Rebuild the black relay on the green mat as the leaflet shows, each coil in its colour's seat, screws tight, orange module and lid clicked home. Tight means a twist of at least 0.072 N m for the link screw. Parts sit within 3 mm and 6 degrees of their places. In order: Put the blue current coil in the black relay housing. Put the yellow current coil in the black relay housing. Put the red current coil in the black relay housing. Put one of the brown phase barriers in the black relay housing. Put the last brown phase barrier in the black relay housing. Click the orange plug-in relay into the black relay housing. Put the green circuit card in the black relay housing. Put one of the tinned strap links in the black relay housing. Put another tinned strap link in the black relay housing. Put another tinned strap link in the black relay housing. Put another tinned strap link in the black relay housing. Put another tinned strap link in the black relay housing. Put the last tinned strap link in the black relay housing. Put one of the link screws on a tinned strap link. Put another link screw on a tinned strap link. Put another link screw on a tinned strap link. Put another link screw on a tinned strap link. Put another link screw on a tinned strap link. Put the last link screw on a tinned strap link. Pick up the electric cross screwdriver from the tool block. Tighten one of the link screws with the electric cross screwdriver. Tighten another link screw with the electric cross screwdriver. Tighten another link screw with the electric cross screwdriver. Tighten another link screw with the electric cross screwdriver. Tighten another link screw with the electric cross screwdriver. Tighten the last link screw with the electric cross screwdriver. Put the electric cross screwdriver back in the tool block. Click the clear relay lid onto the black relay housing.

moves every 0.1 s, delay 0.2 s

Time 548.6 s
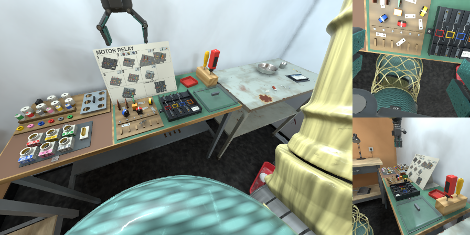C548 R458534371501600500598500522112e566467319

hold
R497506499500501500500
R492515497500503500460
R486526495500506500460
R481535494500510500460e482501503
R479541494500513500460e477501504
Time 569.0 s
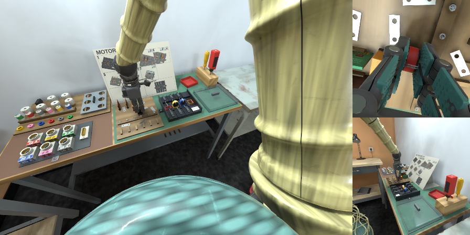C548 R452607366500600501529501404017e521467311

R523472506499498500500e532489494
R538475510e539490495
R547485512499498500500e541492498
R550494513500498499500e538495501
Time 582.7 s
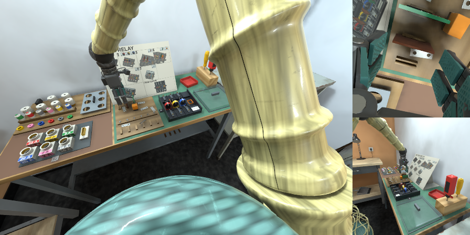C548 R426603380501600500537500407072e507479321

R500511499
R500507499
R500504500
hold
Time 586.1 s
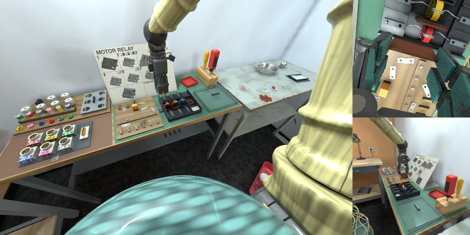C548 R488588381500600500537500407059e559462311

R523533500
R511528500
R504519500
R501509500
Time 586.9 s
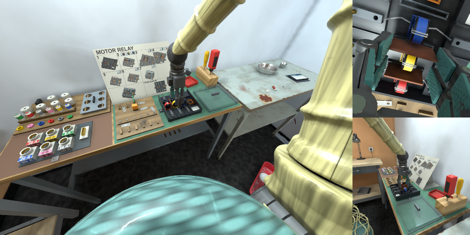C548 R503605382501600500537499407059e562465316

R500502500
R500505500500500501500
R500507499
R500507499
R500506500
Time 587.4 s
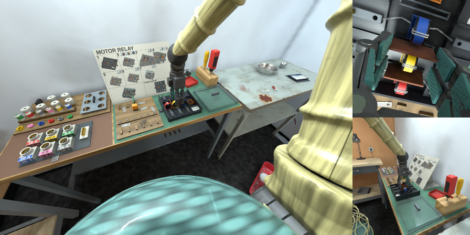C548 R503607382500600500537500407059e562466317

R500507500
R500504500
hold
hold
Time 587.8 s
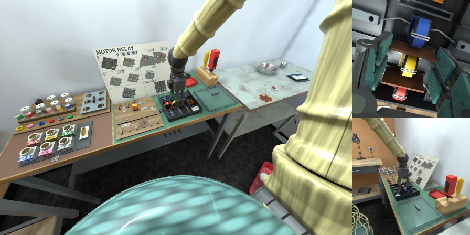C548 R503609382500600500537500407059e561467318

hold
R500500500500500500510
R500500500500500500509
hold
hold
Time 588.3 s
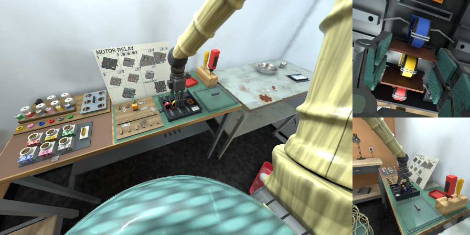C548 R503609382500600499537499407068e561467318

R500498500e504500501
R500490500e507498497
R499481500500499500500e508495492
R493478498500495500500e507496492
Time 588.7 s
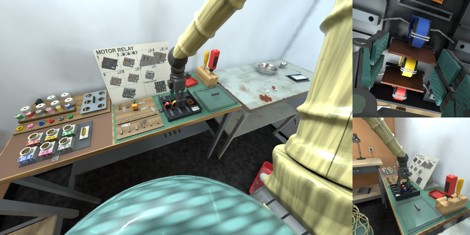C548 R503607382500600499537499407068e562466318

R485481497500490500476
R480488497500485500500
R477493496500483500500
R475496495500482500500
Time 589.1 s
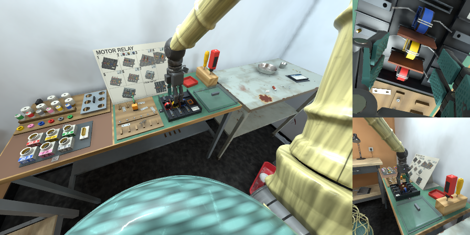C548 R499600381500600500546500411062e564465315

R475498495500482500500e497507511
R475499495500482500500e497508513
R475500496500482500500e496508512
R474500495500481500500
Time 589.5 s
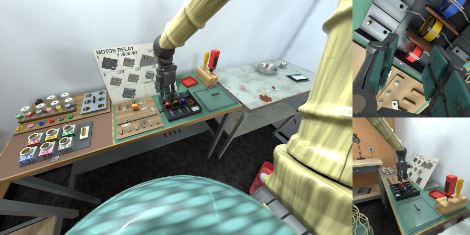C548 R487598379500600500571499429044e562468320

R475500495500482500500
R475500495500482500500
R475500495500482501500
R475500495500482501500e495509513
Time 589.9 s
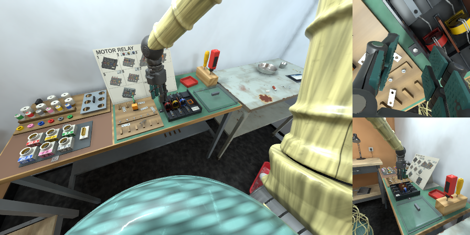C548 R477598377501600500586499449044e560470323

R476500495500482500500e494510514
R475500496500482500500e492510513
R474500495500482500500
R475500495500482500500
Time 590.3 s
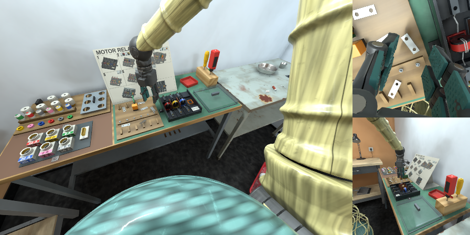C548 R465598375501600500598499478044e555475330

R475500495500482501500
R475501495500482501500
R476501495500483500500e490511512
R478502495500484500500
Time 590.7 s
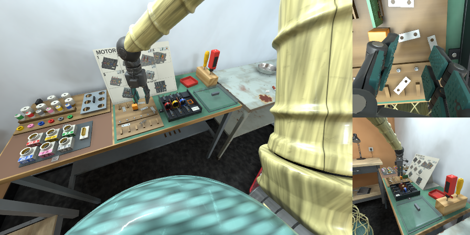C548 R454598373500600500600500505044e550479334

R481504496500486501500
R485507497500490501500
R489508498500494500500
R494506499500497500500
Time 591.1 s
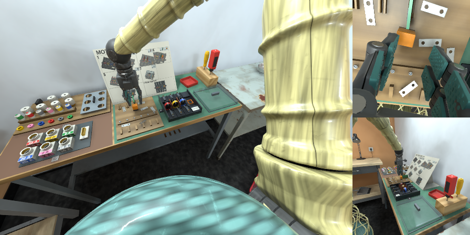C548 R446600371500600500597500526044e545483339

hold
hold
hold
hold
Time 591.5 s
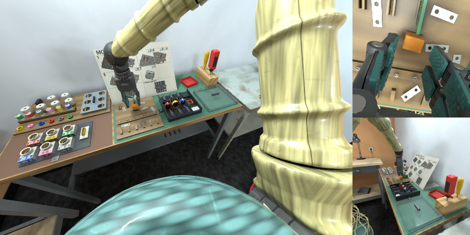C548 R444601371500600500596500528044e544484339

R500512500500499500500
R500523500e495510509
R499522500
R500513500
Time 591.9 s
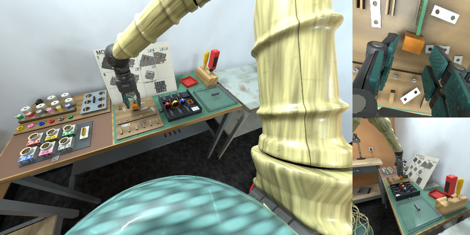C548 R444606371500600500596500529044e542486341

R500506499
R499504500
hold
R500500500
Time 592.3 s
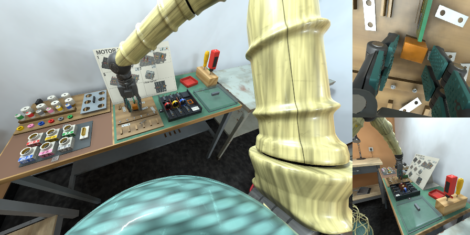C548 R444611371500600500596500529044e541487343

R501499499500500500460
R500500499500500500460
R500500500500500500460
R500500500500500500472
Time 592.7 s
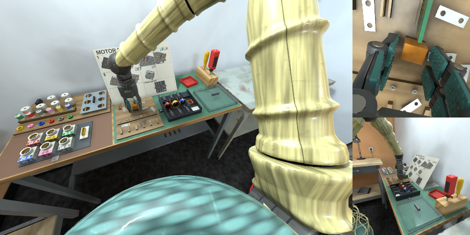C548 R444611371500600500596500529028e541487342

hold
hold
R500495500
R501489500
R504480501500504500500
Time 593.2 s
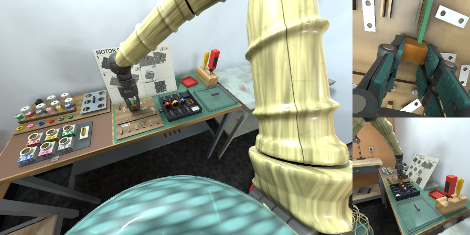C548 R444611371500600500596500529027e541487342

R510474502500509500500e514487489
R519475504500514500500e520486488
R527479506500517500500
R532484508500518500500
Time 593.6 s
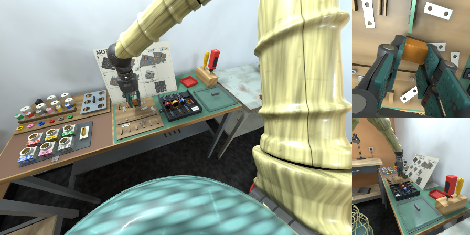C548 R449601372500600500599500517027e547482338

R534488508500518500500
R535492508500519499500e522489487
R535494508500519499500
R535496509500519499500
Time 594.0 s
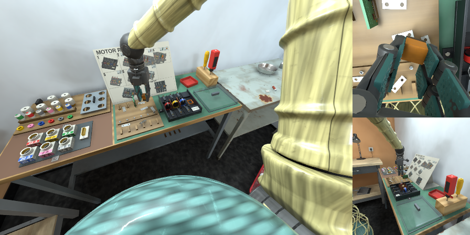C548 R461595375499600500600501493027e555477332

R536497508500519500500
R536498508500518500500e519493488
R536499509500518499500e518494489
R536500508500519499500e515494488
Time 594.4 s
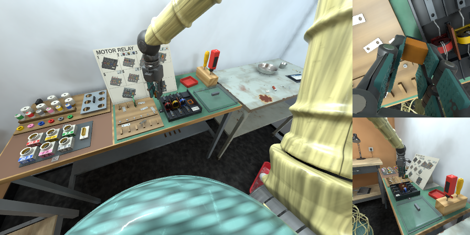C548 R479594379499600500592501461027e566472325

R536501508500519499500
R536501508500519500500
R536503509500519500500
R535505508500519499500e511496491
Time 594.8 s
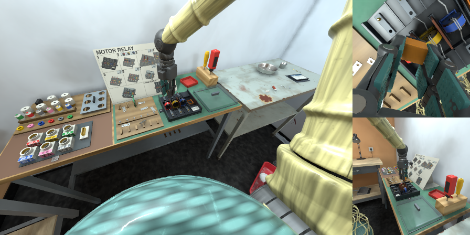C548 R495594383500600500578500437027e573469320

R534506508500518499500
R534509508500518499500
R533512507500518499500
R527516506500516499500e502500500
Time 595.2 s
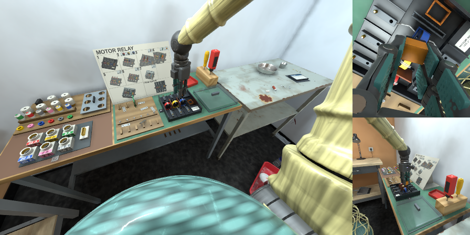C548 R508597386500600500560500420027e577468317

R521518505500514500500
R513519503500510500500
R506516501500505500500
R501508500501502499500
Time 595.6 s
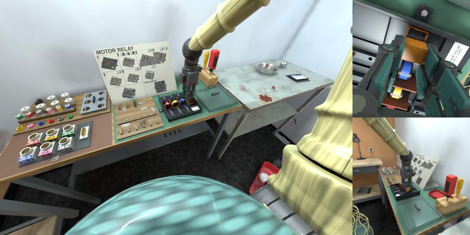C548 R519604388500600499540499408027e578468317

R500502500
R500500499500500500500
R500500500
hold
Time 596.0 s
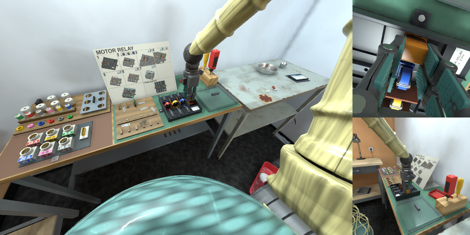C548 R520607388501600500537500407027e576469319

R499502499
R499504499
R500505500
R500505500
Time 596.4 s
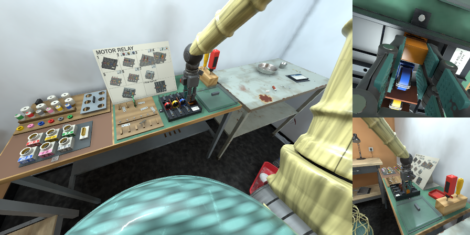C548 R520608388501600500537499407027e575469319

R500505500
R500506500
R500508500
R500510500e501505507
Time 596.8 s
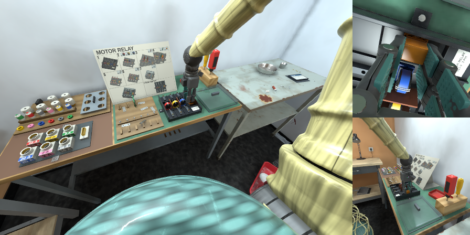C548 R520610388501600500537500407027e575469320

R500511500
R500511500
hold
hold
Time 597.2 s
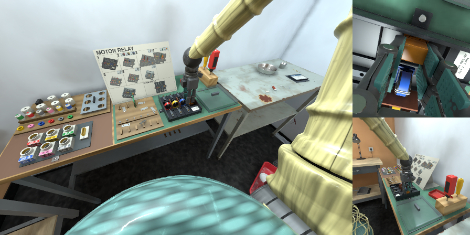C548 R520611389501600500537500407027e574470321

R501506500
R501503500
hold
R500503500
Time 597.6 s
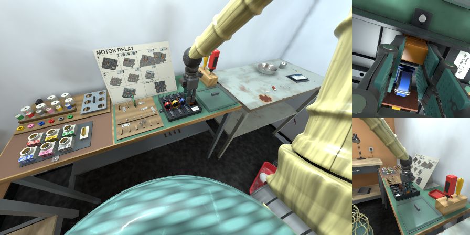C548 R520611388501600500537500407027e574470321

hold
hold
R500501500
R500499500
R500498500
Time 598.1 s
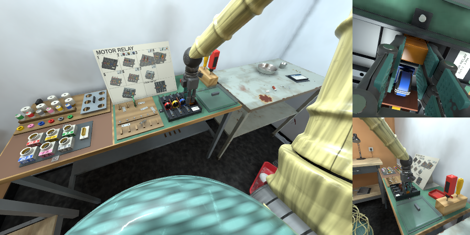C548 R520611388501600500537500407027e574470321

hold
hold
R500498500500500499510
R500498500500500499508
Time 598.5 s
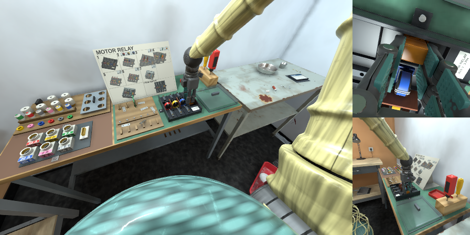C548 R520611388500600500537500407027e575470320

hold
hold
R500499500
R500495500
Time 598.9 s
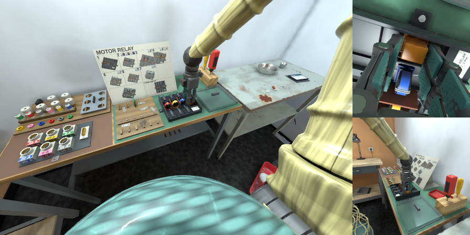C548 R520610388501600500537499407035e574470320

R500490499
R500486499
R493483500e504497494
R482481500
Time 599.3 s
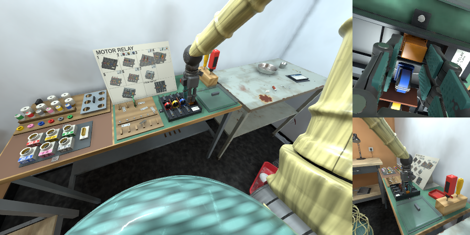C548 R520608388501600500537499407035e575469319

R468484500500500500540
R454490499500500500540
R445496498500500500537e465501509
R444499499
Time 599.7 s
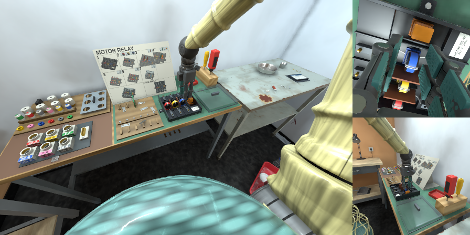C548 R510600388501600500537499407049e568467317

R446500499500500501500
R445500498e463506509
R444500498500500501500e464507509
R444500499e463508508
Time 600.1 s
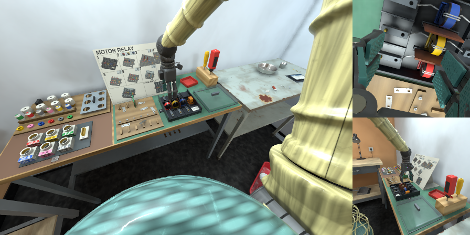C548 R486600388501600500537499407076e551468321

R444500499e462509506
R444500498e462510505
R448501498500500501500e464511505
R453502499e468511505
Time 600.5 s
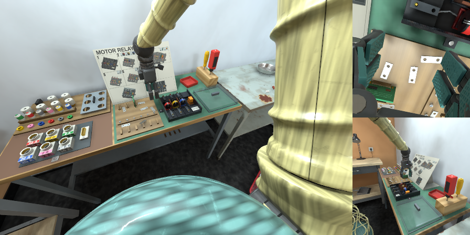C548 R465599387501600499537499407076e538471323

R464505499
R478509500
R490509500
hold
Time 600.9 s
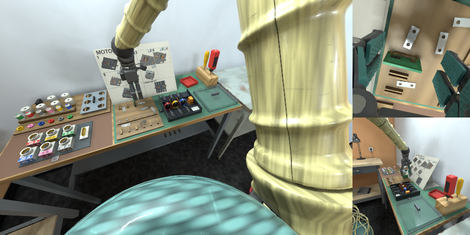C548 R444601386501600499537499407076e522477326

R500500500
hold
hold
R500506500
